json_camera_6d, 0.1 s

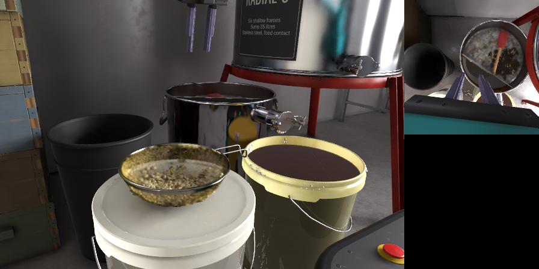R -11 -255 834, -10 84 53, 93 -11 35, 42. Camera 632, 1 -94 -33
{"arm": {"position": [-0.011, -0.255, 0.834], "rotation": [-0.349, -0.526, 0.776, 0.932, -0.106, 0.347], "gripper": 0.042}}

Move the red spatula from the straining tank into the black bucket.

{"arm": {"position": [0.035, -0.246, 0.872], "rotation": [-0.294, -0.599, 0.745, 0.950, -0.093, 0.299], "gripper": 0.042}}
